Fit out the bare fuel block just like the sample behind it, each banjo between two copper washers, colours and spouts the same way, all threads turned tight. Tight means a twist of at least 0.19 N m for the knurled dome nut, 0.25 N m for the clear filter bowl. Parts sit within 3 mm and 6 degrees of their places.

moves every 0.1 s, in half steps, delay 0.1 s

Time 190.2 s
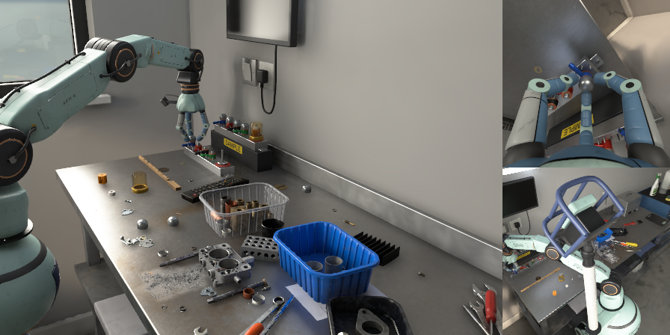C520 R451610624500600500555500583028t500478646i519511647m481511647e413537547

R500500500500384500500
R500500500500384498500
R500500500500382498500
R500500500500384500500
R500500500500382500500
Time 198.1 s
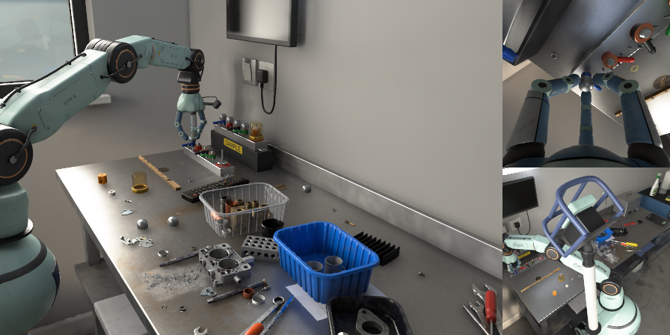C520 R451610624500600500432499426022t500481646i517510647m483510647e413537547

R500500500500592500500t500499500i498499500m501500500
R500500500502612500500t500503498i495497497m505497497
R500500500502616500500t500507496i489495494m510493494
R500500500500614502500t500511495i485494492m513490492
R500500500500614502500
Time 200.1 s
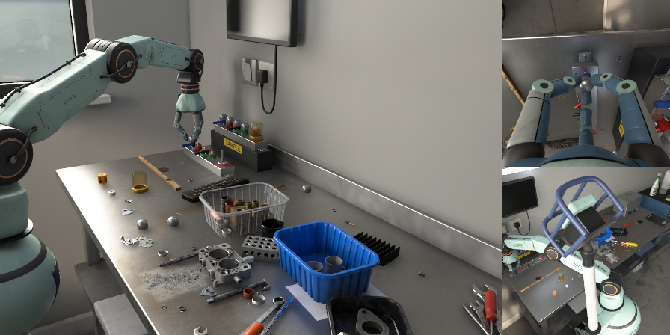C520 R451610624500600500600500493018t500483646i515507646m484509646e413537547

R500500498502562500500
R500500498500562502500i485498493m512491493
R500500498500562502500
R500500498500562500500
R500500498500564500500
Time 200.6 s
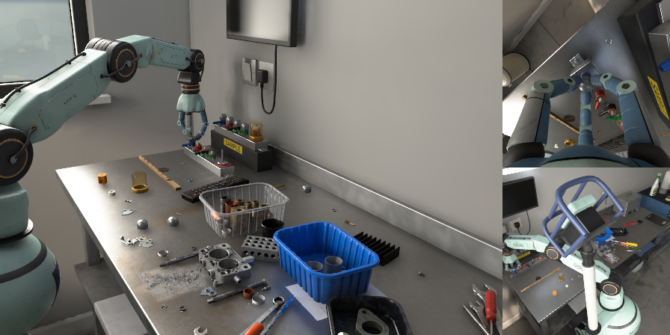C520 R451610624500600500579500438018t500483646i514508646m484508646e413537547

R500500498500564500500
R500500498500562500500
R500500500500564502500
R500500500500562502500
R500500500500562500500
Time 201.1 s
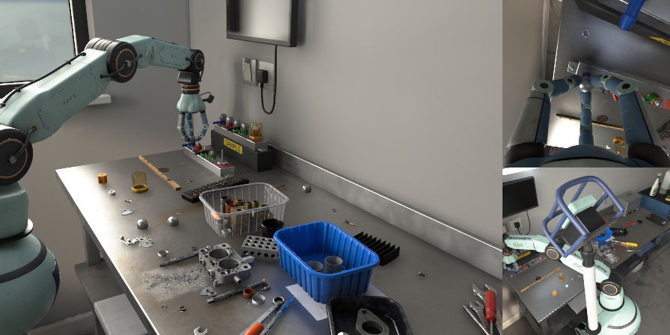C520 R451610624500600500529500404018t500483646i514508646m484509646e413537547

R500500500500562500500
R500500500500564500500
R500500500500560500500
R500498500500538500500t500509495i487497494m510488493
hold
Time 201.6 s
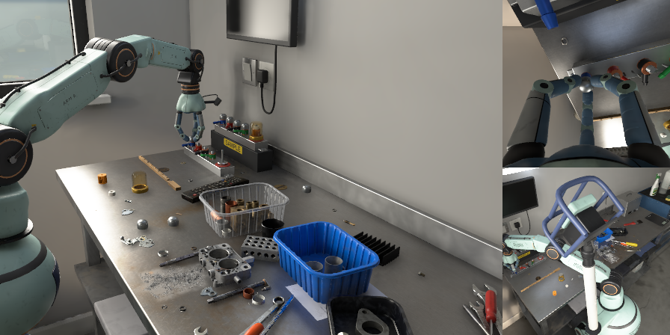C520 R451610624500600500474500403018t500483646i514508646m486511646e413537547

R498500500m509485493
hold
R500500500
hold
Rt500510496i487499495m508485493
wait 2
R500500502500500500500t500505498i493500498m506493497
R498500502500492500500t500501500i499500500m501499500
R498500502500452500500t500498500i502501500m498501500
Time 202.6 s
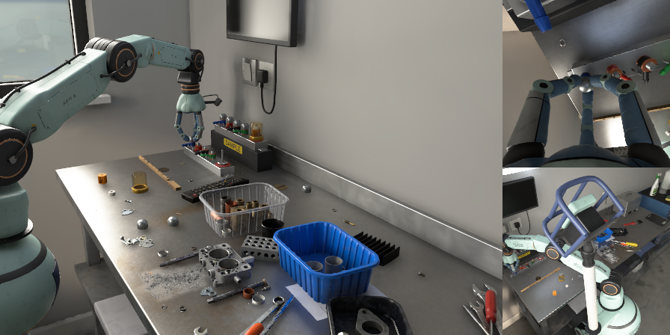C520 R451610624500600500473500404018t500483646i514508646m486511646e413537547

R498502500500410500500t500497500
R500502500500392498500i501501499
R500500500500388498500m499501500
R500500500498384500500
R500500500500394500500t500504501i501501501m502496501
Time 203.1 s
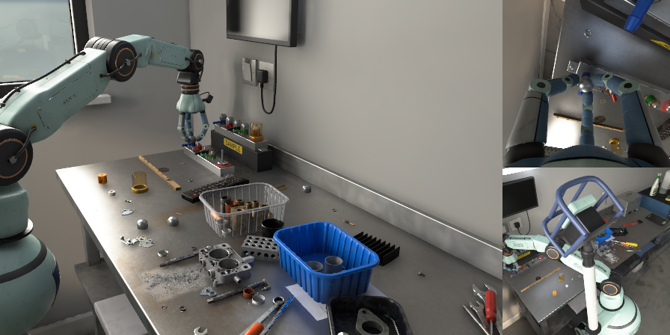C520 R451610624500600500549500413024t500479646i516510646m484512646e413536547

R500502500500436500500i502501501
Rt500504500
Rt500501499i499499500m501498499
Rt500505498i494496498m506496497
Rt500508496i490494495m510494494
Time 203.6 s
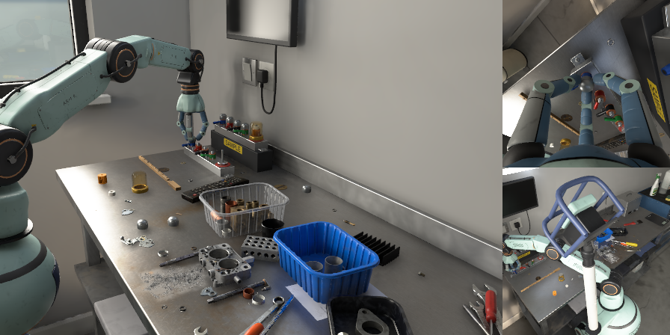C520 R451610624500600500585500447022t500482647i518511647m485510647e413537547

Rt500510495i488493494m513493493
Rt500507496i493496496m509495495
Rt500507497
Rt500509496i491494495m511493494
Rt500515493i483490491m519489489
Rt500518490i479488487m523487485
hold
Rt500518490m523487485
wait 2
R502498500500504500500
R502498500500510500500
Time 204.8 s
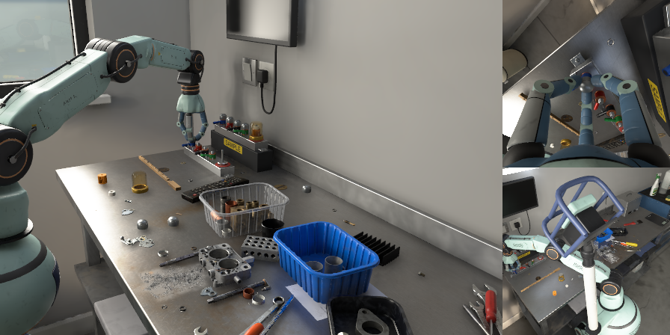C520 R451611624500600500585500447017t500484646i514508645m486509646e413537547

R502498500500514500500t500519490i478487486m524486483
R502498500500514500500t500522488i475486483m527484480
R502496500502514500500t500524486i472485480m529482477
R502496500502514498500t500525485i470485478m529481476
R502496500500514498500m529480476
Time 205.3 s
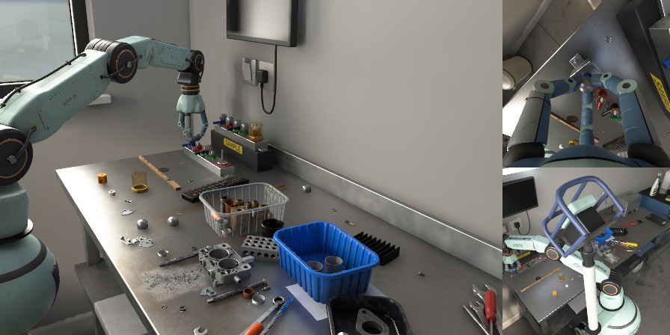C520 R451611624499600500578501437016t500484646i515507645m487510646e413537547

R502496500500514500500
R502496500500516500500
R502496500500516500500
R502496502500514500500i468487478m527478477
R502496500500514500500
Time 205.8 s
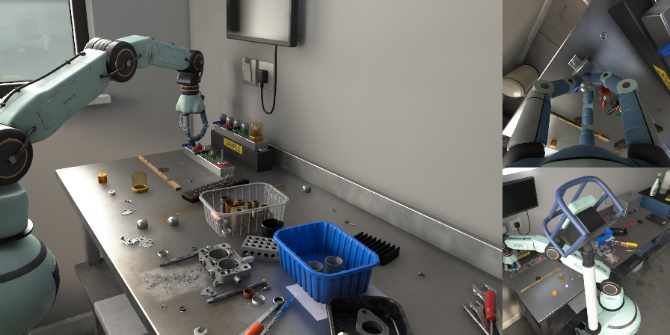C520 R451611624500600500569500428016t500484646i516506645m489511645e413537547

R502496500500512500500
Ri467489478m526477477
R504496500500506498500
R504496500502506498500
R502496500502506500500
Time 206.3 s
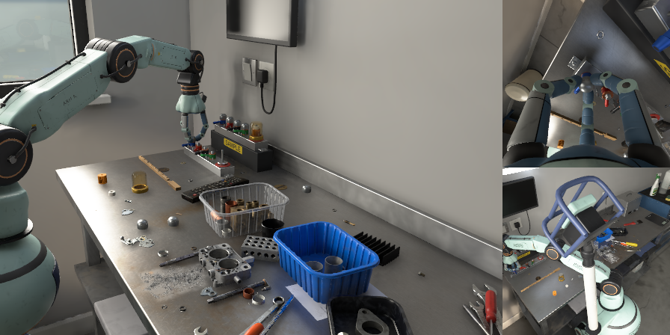C520 R451611624500600500563500422016t500484646i516506645m489510645e413537547

R502496500500506500500i467489477m525476476
R504496502500506500500
R502496502500506500500
R502496500500506500500
R502496500500506498500
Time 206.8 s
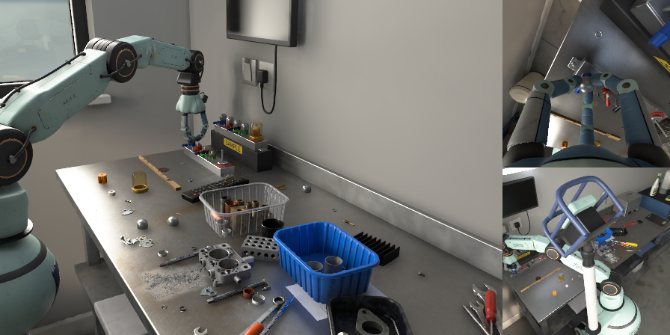C520 R451611624500600500559500420016t500484646i516507645m488510646e413537547

R502496500500506498500i467490477
R502496500500506500500
R502496500500506500500
R502496500500506500500
R502496500500506500500i466490477m525475476
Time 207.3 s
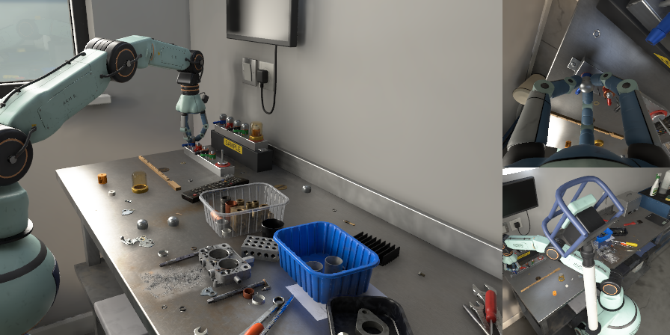C520 R451611624500600500556500417016t500484646i516507645m488510645e413537547

R502496500502506500500
R502496500502506500500
R502496500500506500500
R502496500500506500500
R502496500500506498500
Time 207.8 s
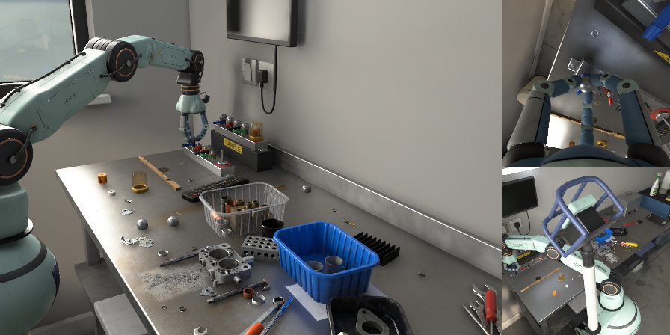C520 R451611624499600500552501415016t500484646i515507645m488509646e413537547

R502496500500506498500
R502496500500506500500t501525485i466491477m525475476
R502496500500506500500
R502496500500506500500
R502496500500508500500
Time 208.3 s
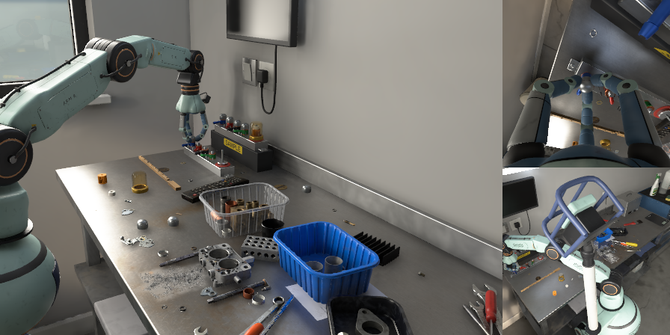C520 R451611624500600500549500413016t500484646i515507645m488509646e413537547

hold
R502496500500506500500
R502496500500506500500
R502496500500506498500
R502496500500508498500t501525485i466491477m524474476
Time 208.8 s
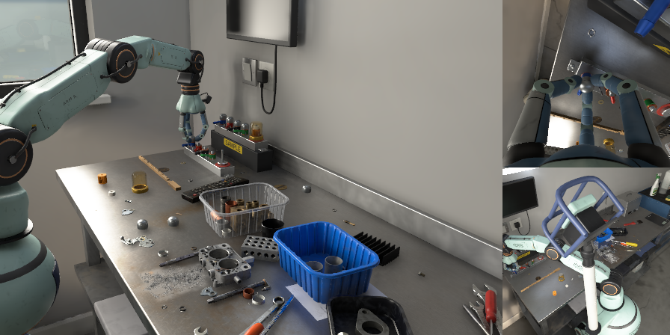C520 R451611624499600500545500411016t500484646i515507645m488509646e413537547

R502496500502508500500
R502496500502506500500
R500500500500500500500
hold
hold
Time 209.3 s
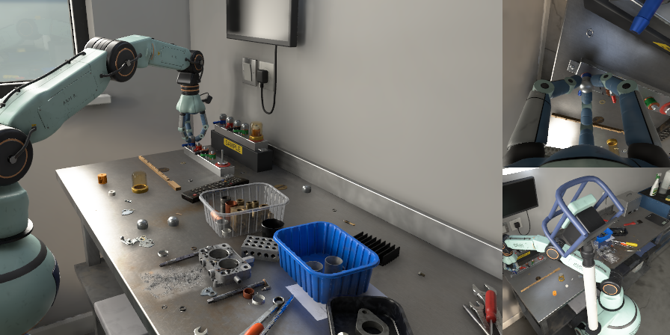C520 R451611624500600500543500410016t500484646i515508645m487509646e413537547

hold
hold
R500500500500500500500t501521488i470491481m523478480
R500500500500498500500t500509496i487496494m510490494
R500500500500496500500t500499500i501500500m499500500
R500500500500496500500t500497500i502501500m498501500
